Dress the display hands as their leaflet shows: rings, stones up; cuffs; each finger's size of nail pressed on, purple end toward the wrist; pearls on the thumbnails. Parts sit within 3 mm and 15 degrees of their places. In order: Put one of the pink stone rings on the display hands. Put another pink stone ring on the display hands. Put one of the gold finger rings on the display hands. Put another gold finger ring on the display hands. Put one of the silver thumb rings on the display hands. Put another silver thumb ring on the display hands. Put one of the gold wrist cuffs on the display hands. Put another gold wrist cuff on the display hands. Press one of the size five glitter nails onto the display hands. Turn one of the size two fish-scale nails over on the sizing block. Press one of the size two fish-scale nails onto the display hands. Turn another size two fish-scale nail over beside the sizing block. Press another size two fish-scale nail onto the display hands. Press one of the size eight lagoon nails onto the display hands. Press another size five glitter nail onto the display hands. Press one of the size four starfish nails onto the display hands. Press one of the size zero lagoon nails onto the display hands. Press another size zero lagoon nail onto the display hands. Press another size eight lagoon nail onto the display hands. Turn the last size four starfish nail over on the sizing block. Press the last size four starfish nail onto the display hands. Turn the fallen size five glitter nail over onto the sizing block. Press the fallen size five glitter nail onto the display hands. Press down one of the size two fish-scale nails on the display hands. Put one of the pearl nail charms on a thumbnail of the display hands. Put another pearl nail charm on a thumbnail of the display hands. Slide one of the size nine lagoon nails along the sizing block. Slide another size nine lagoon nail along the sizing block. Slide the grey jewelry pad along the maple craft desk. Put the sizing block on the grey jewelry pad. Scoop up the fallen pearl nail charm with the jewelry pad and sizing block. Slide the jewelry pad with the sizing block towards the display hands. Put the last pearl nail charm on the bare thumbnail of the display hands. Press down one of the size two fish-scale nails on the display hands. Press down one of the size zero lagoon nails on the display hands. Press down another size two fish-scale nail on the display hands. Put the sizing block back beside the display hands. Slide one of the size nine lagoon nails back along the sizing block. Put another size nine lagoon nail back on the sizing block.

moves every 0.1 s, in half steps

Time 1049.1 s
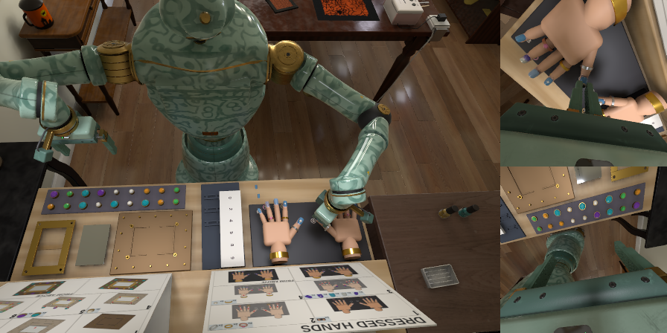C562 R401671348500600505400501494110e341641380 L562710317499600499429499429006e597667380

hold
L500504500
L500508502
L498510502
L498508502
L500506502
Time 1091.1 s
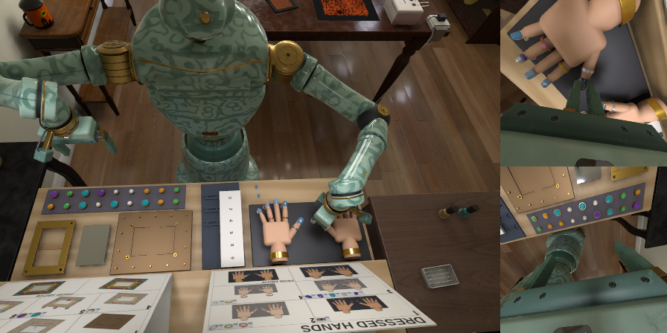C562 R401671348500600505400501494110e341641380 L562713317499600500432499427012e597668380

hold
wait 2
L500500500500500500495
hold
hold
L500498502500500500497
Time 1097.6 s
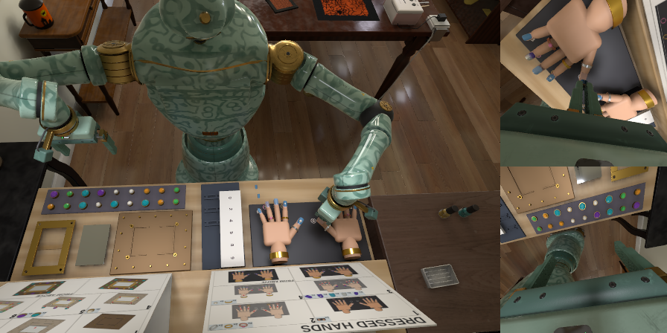C562 R401671348500600505400501494110e341641380 L562706317497600497431496427006e598665381

L500528500494502506500
L500524500494502506500
L500518502
L500512502
L500506502498500500500
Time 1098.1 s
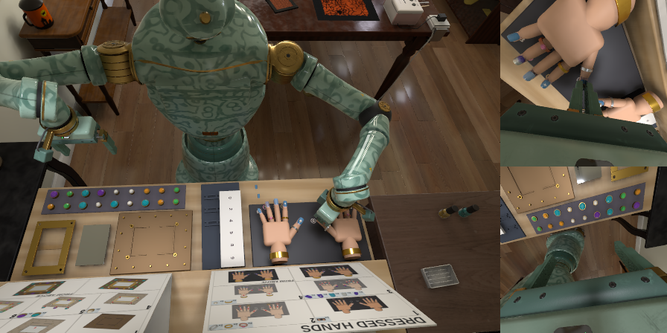C562 R401671348500600505400501494110e341641380 L562712317494600494431491428006e599669384

L500502500
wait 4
L500500502
hold
hold
L500502500
hold
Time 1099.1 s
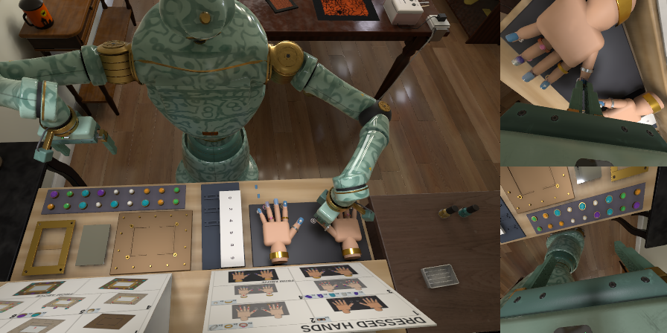C562 R401671348500600505400501494110e341641380 L562712317493600493431491428006e599669384

L500502502
L500502502
L500502502
L498502500
hold
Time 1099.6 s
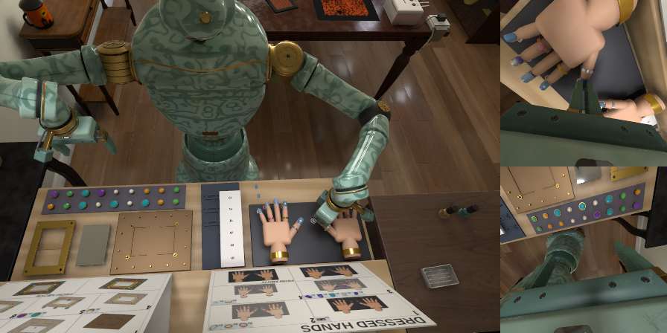C562 R401671348500600505400501494110e341641380 L562713317494600493431491428006e599669384

hold
L500502502
hold
hold
hold
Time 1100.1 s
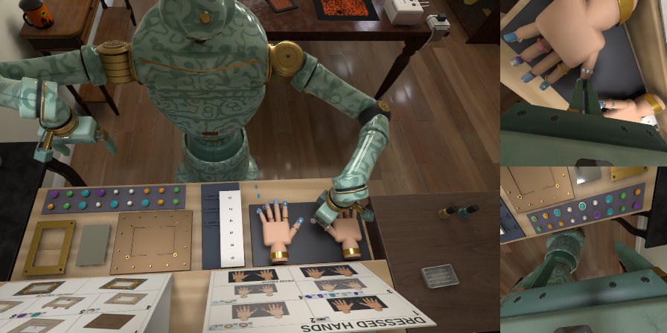C562 R401671348500600505400501494110e341641380 L562713317494600493431491428006e599669384

hold
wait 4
L500504500
hold
hold
hold
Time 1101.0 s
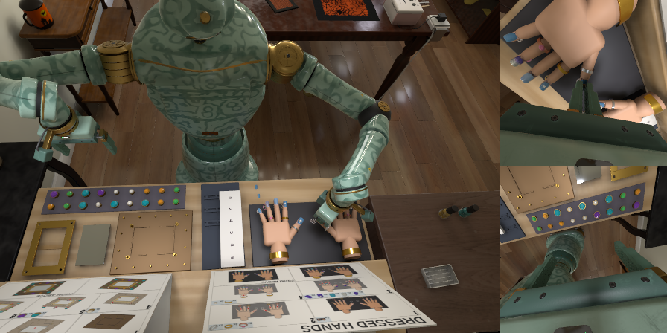C562 R401671348500600505400501494110e341641380 L562713317493600493431491428006e599669384

L500506502
hold
hold
hold
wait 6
L500506500502500500507
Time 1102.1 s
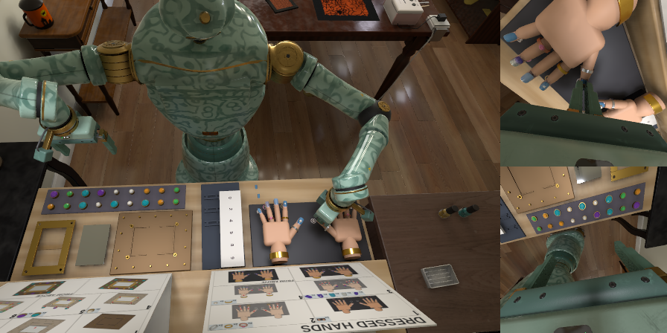C562 R401671348500600505400501494110e341641380 L562713317493600493431490428006e599669384

hold
L500502500
L500498502
hold
hold
L500496500
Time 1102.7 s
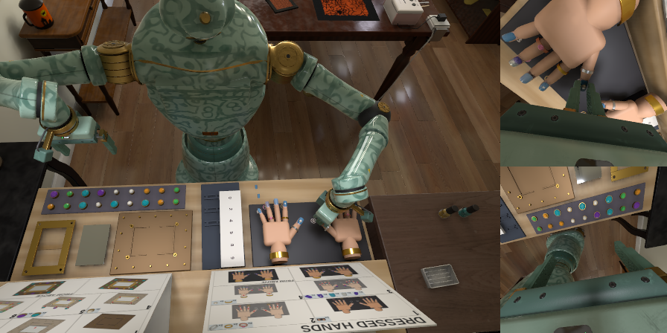C562 R401671348500600505400501494110e341641380 L562714317493600494431491428013e599670384

L500490502500500500509
L500486502
L500482500500500498500
L500472500504500496500
L500466500508500494500
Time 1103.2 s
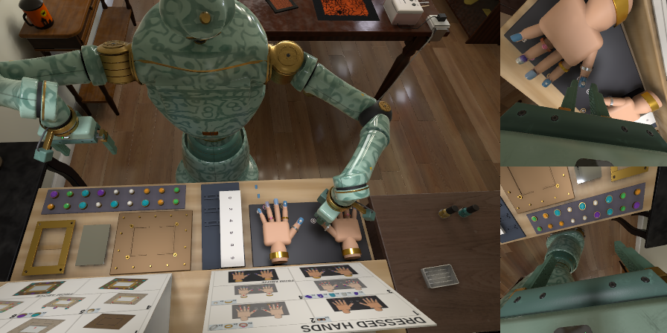C562 R401671348500600505400501494110e341641380 L562709317495600495431493428022e599667383

L500470500508500494500
L498478502506500494500
L500486502
hold
hold
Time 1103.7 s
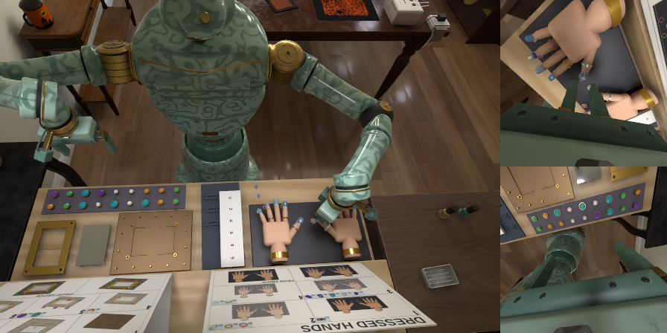C562 R401671348500600505400501494110e341641380 L562704317499600499431499428022e598664379

hold
hold
L502500504500490500478
L506498508500476500500
L512494514500456500500
L517492520500438500500
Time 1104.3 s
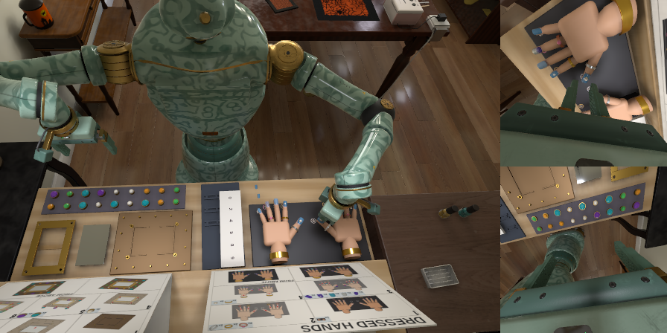C562 R401671348500600505400501494110e341641380 L564704319499600499445499416022e599663381

L519492523500430500500
L519492523500426500500
L519494521500424500500
L519496521502424502500
L519496521500424502500
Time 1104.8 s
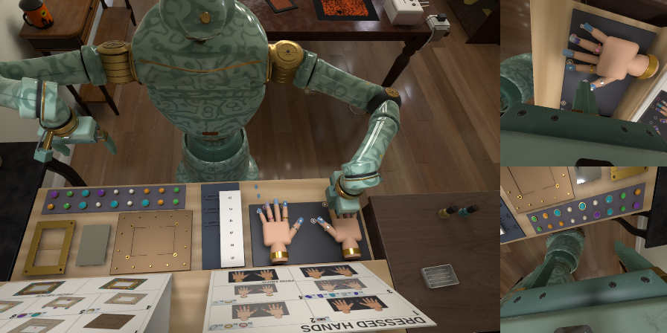C562 R401671348500600505400501494110e341641380 L569702325499600499512499401000e603659388

L519498521500424500500
L517498522502426500500
L517500522502424500500
L517502522500424500500
L517500522500426500500
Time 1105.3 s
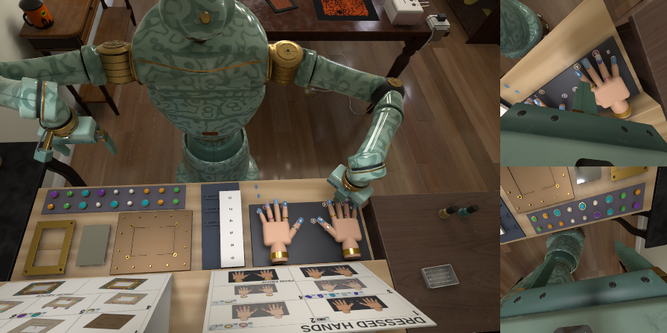C562 R401671348500600505400501494110e341641380 L573703330499600499575500434000e606656395

L515500520500426500500
L515502520500426500500
L515500518500434500500
L512500516500444500500
L508500512500460502500
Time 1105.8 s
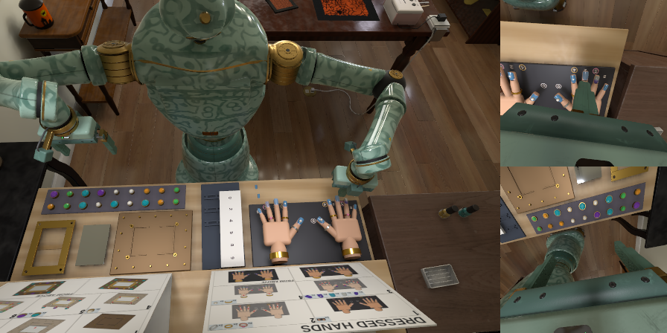C562 R401671348500600505400501494110e341641380 L577703335499600499600500492000e607655401

L504500508500476502500
L502500504502490500500
hold
L500498500500500500500
hold
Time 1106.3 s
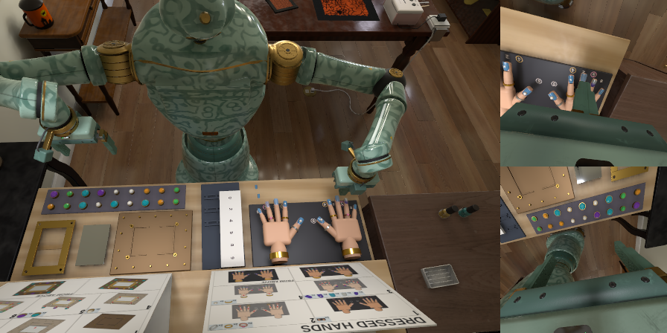C562 R401671348500600505400501494110e341641380 L578703336499600499600501504000e608655402

hold
hold
L500510500
L500520502
L500530502
L500536500
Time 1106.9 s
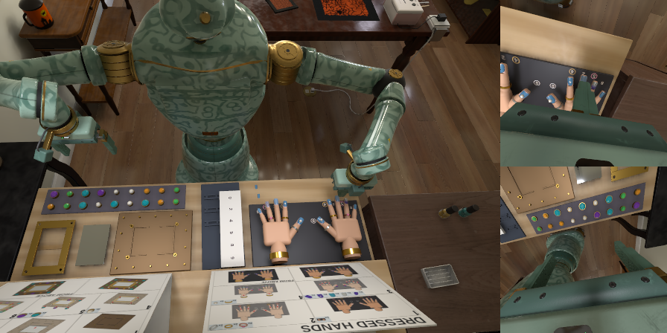C562 R401671348500600505400501494110e341641380 L578707336499600499600501504000e608656403

L500532500
L498524500
L498514500
L500506502
L500502502
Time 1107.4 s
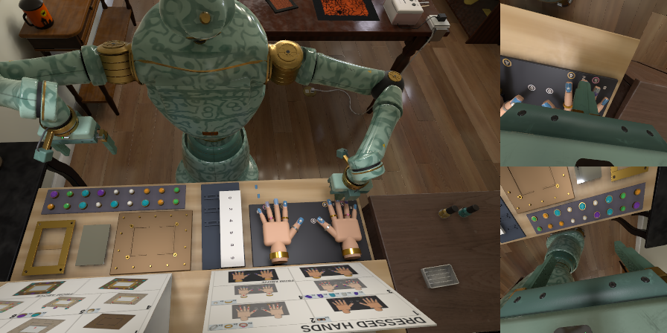C562 R401671348500600505400501494110e341641380 L578713336499600499600501504000e607657403

L500502500
L500504500
hold
hold
hold
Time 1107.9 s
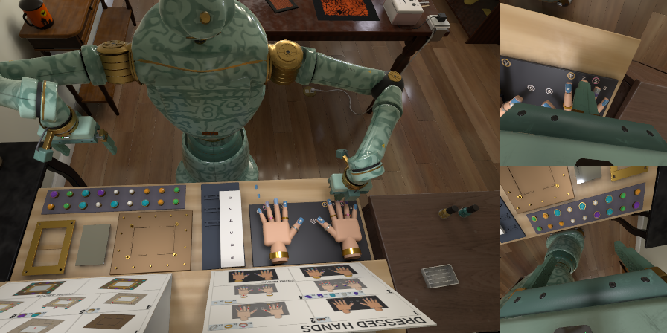C562 R401671348500600505400501494110e341641380 L578714336499600499600501504000e607657403

hold
hold
hold
hold
hold
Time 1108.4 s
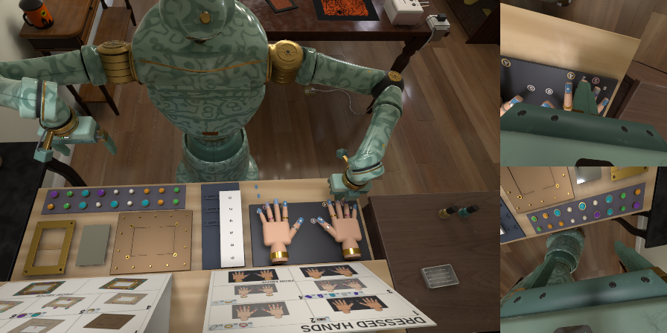C562 R401671348500600505400501494110e341641380 L578714336499600499600501504000e607657403

hold
L500500500
L500500498
hold
hold
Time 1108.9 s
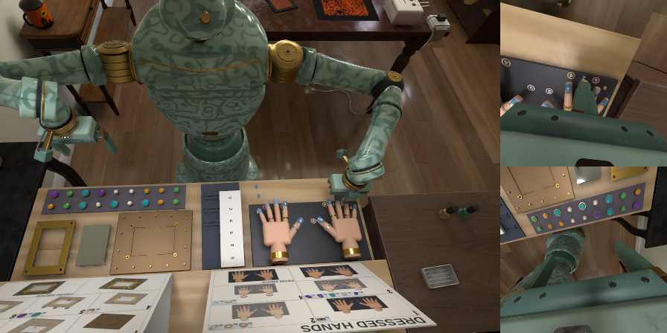C562 R401671348500600505400501494110e341641380 L578714335499600499600501504000e607657402

hold
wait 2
L500492500
L500480500
L500462502
L500452504
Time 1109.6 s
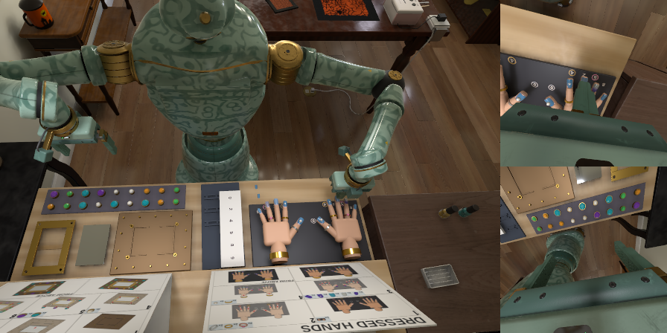C562 R401671348500600505400501494110e341641380 L578708335499600499600501504000e607657402

L500460504
L500474504
L500486502
hold
hold
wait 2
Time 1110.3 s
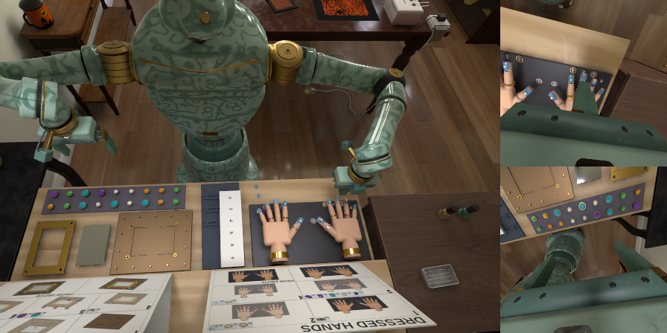C562 R401671348500600505400501494110e341641380 L578703336499600499600501504000e608655402

L494500492500492500500
L485500482500482500500
L475500469500466500500
L465502457500450500500
L456502447500442500500e478494439
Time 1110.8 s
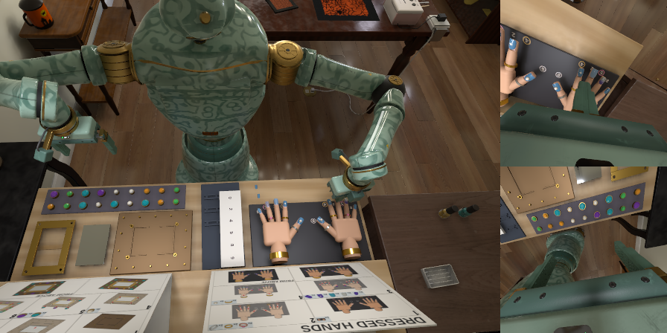C562 R401671348500600505400501494110e341641380 L573703329499600500596501528000e605656394

L454502445500440500500
L461500451498446498500
L469502463498458500500
L479500475498472500500
L488500484500482500500
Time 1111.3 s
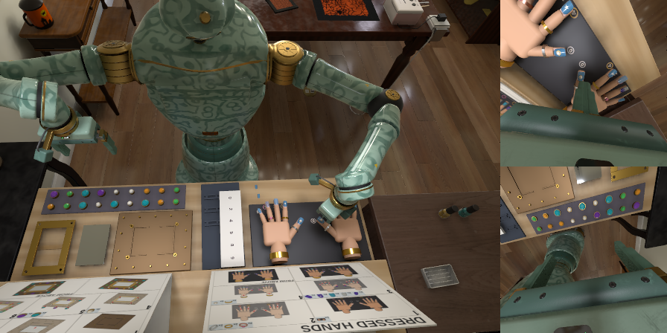C562 R401671348500600505400501494110e341641380 L563704317499600500575501567000e599654381

L494500494
hold
L500498502498500500500
hold
hold
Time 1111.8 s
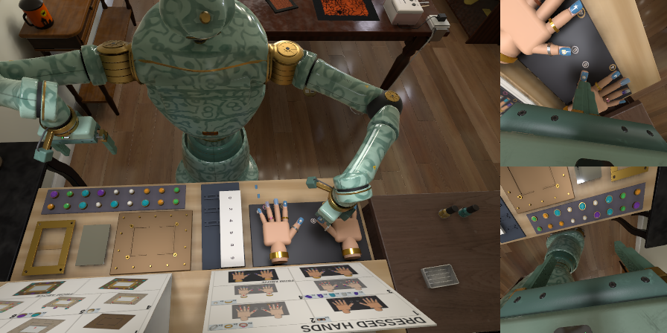C562 R401671348500600505400501494110e341641380 L562704317499600499572501570000e599654380

hold
L496510508
L490520514
L486528516
L484530516
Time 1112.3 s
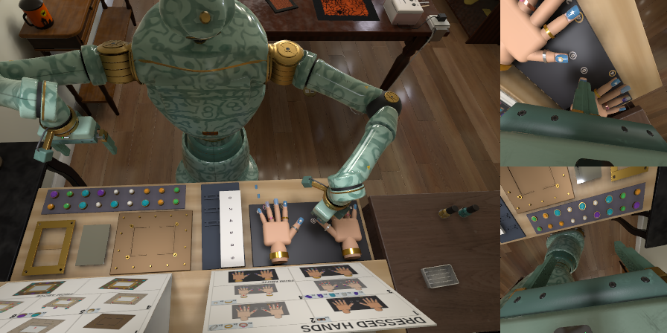C562 R401671348500600505400501494110e341641380 L560709319499600499572501569000e599656381

L490528512
L498520504
L500512502
L500506500
hold
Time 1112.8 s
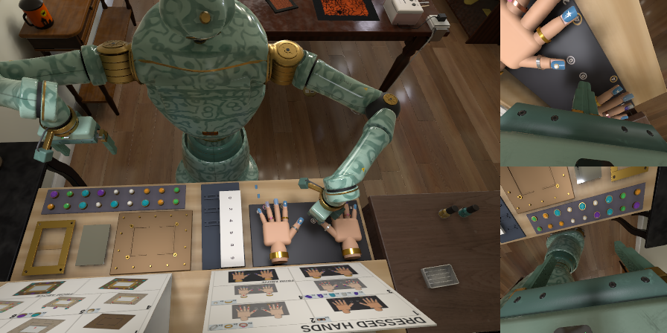C562 R401671348500600505400501494110e341641380 L560713320499600499572501570000e599658381

L500502500
hold
hold
hold
hold
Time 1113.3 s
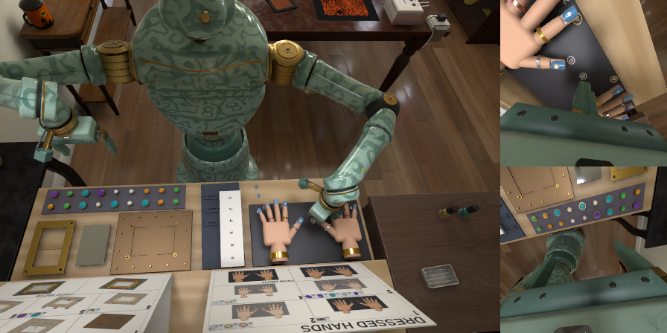C562 R401671348500600505400501494110e341641380 L560713320499600499572501570000e599658381

hold
L498500500
hold
hold
L498500498
hold
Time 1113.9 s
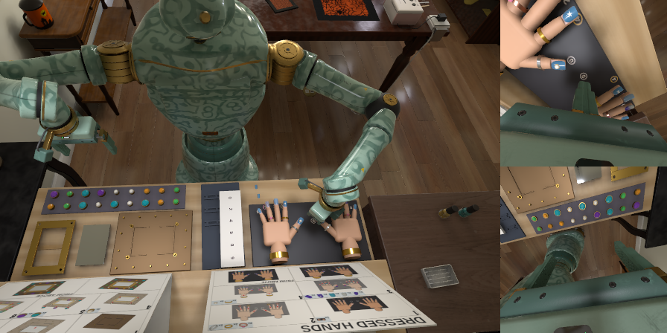C562 R401671348500600505400501494110e341641380 L559713320499600499572501570000e599658381

hold
hold
hold
hold
L498494500
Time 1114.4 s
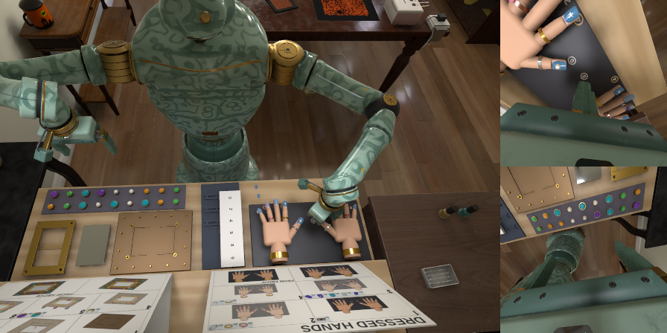C562 R401671348500600505400501494110e341641380 L559713320499600499572501570000e599658381

L500486500
L502478500
L504474498
L510470492
L516470486
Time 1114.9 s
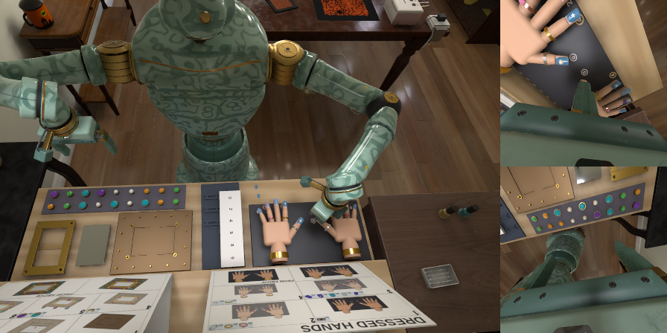C562 R401671348500600505400501494110e341641380 L560708319499600499572501569000e599656381

L514476488
L510484492
hold
L502498500
hold
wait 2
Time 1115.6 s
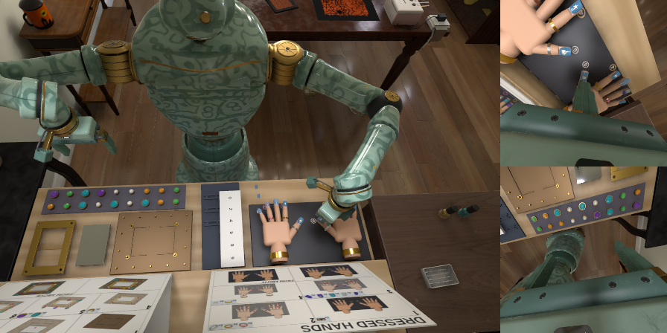C562 R401671348500600505400501494110e341641380 L562704317499600499572501569000e599654380

L490498506500506500500
L478498511500512500500
L459498519500524500500
L439496530500534500500
L425494536500542500500
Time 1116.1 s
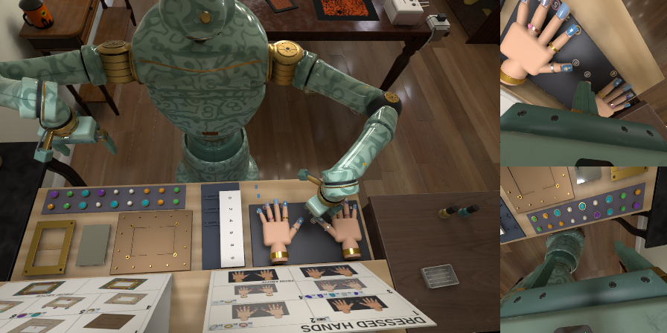C562 R401671348500600505400501494110e341641380 L554704321499600499583501556000e598654379

L419494538500548500500
L419496538502548500500
L423496536502544502500
L435496530500538502500
L449496525500530500500
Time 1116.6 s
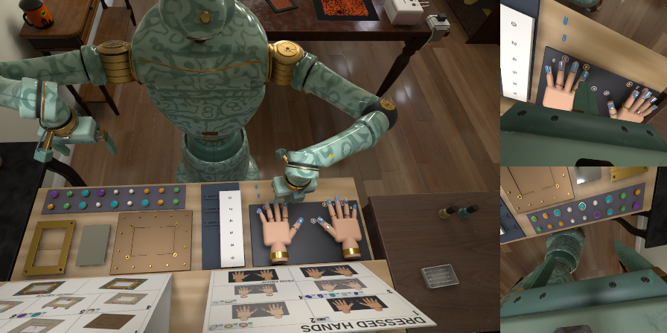C562 R401671348500600505400501494110e341641380 L533703330499600499598501517000e593654372

L466498517500520500500
L480498511502510502500
L490498504502504502500
L496498502500502500500
hold
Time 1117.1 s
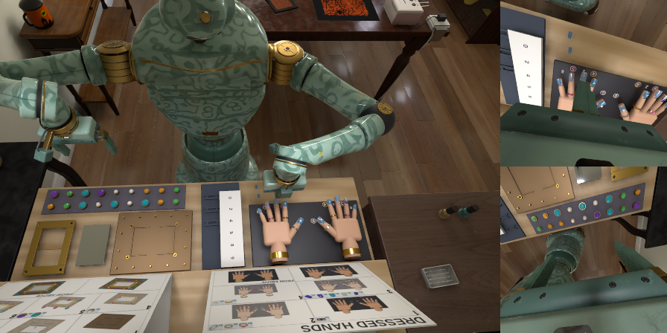C562 R401671348500600505400501494110e341641380 L528703333499600500600501507000e591654369

hold
hold
L502512500
L502526502
L502538504
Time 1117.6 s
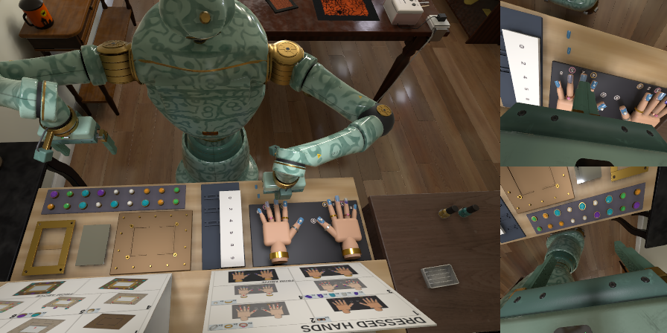C562 R401671348500600505400501494110e341641380 L528706333499600500600501507000e591656369

L502540502
L500532502
L500522502
L500512502
L500506500
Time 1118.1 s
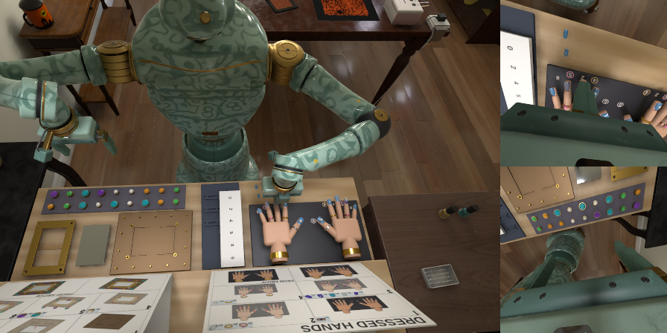C562 R401671348500600505400501494110e341641380 L528713333499600500600501507000e591660370

L500504500
hold
L500502502
hold
hold
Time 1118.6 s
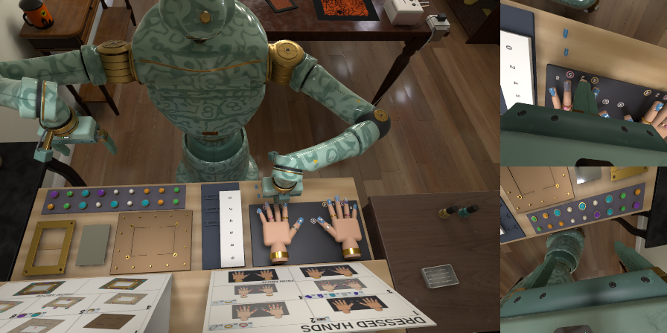C562 R401671348500600505400501494110e341641380 L528714333499600500600501507000e591661370

hold
hold
L498502502
hold
L496502502
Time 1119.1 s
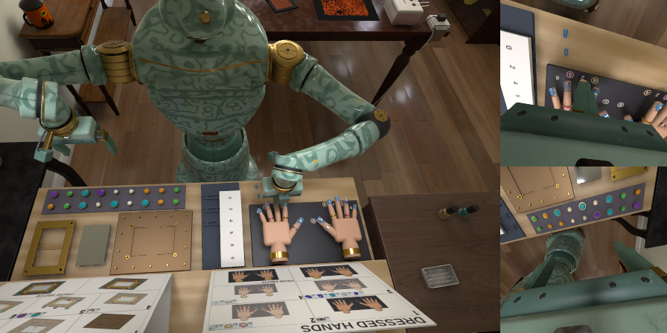C562 R401671348500600505400501494110e341641380 L528714333499600500600501507000e591661370

hold
L496502500
hold
hold
hold
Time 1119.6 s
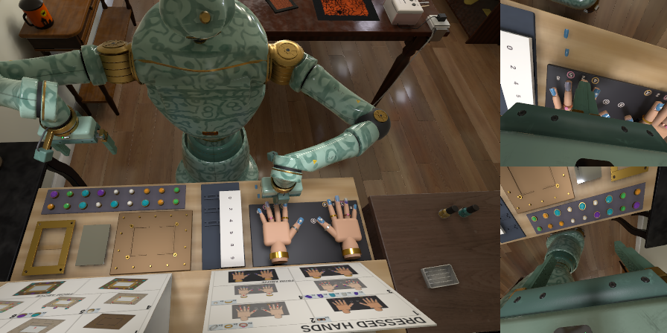C562 R401671348500600505400501494110e341641380 L528714333499600500600501507000e591661369

hold
hold
L498494502
L498486502
L498478500
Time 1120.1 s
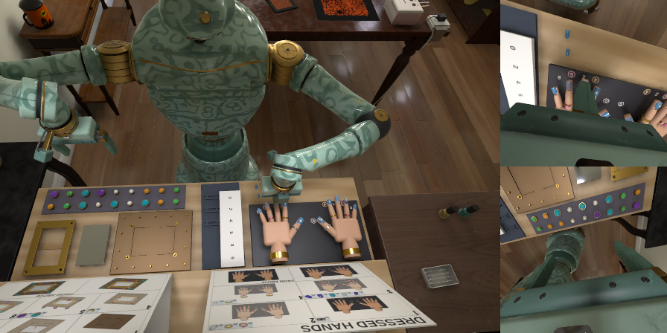C562 R401671348500600505400501494110e341641380 L528712333499600500600501507000e591660369

L500472500
L502464500
L502460500
L500468500
L500480500
